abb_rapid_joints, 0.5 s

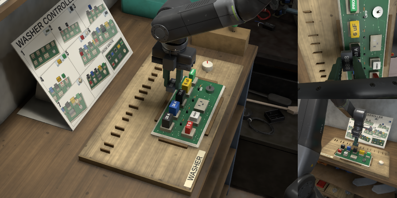R joints -22 39 81 0 60 87, 566 135 117, 0 0 -100, -90 -43 0, 23. Torso joints 464. Base. Camera -119 851 918, 56 -51 -66, -67 -74 0
MoveAbsJ [-22.0,38.5,81.0,0.0,60.2,86.6], vmax, fine, tool0;
g_MoveTo 22.7;
Set_torso [464.4];
Set_base [0.0,0.0,0.0];

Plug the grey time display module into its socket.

MoveAbsJ [-18.9,33.0,96.0,-0.1,51.1,83.5], vmax, fine, tool0;
g_MoveTo 0.0;
Set_base [0.0,-0.1,0.0];
